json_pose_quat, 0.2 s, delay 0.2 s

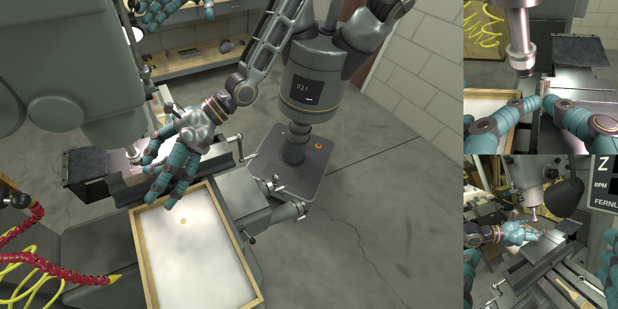R 538 -412 1366, 92 26 -28, 23 -96 -13, 202, tips 0 -119 232, 37 116 235, 0 116 235, -37 116 235. L 949 -257 1119, 73 -50 -48, -56 -83 1, 0, tips 0 17 231, 37 -132 229, 0 -11 233, -37 -132 229. Camera 1185 169 1671, -54 -32 -77, -49 87 -2
{"right": {"position": [0.538, -0.412, 1.366], "rotation": [0.122, -0.798, -0.057, -0.588], "gripper": 0.202, "thumb": [0.000, -0.119, 0.232], "index": [0.037, 0.116, 0.235], "middle": [0.000, 0.116, 0.235], "ring": [-0.037, 0.116, 0.235]}, "left": {"position": [0.949, -0.257, 1.119], "rotation": [0.154, 0.822, -0.250, 0.489], "gripper": 0.000, "thumb": [0.000, 0.017, 0.231], "index": [0.037, -0.132, 0.229], "middle": [0.000, -0.011, 0.233], "ring": [-0.037, -0.132, 0.229]}}

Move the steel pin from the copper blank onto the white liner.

{"right": {"rotation": [0.121, -0.798, -0.058, -0.588]}, "left": {"position": [0.930, -0.244, 1.122], "rotation": [0.154, 0.821, -0.250, 0.490], "thumb": [0.000, 0.016, 0.231], "index": [0.037, -0.141, 0.224], "middle": [0.000, -0.010, 0.233], "ring": [-0.037, -0.141, 0.223]}}
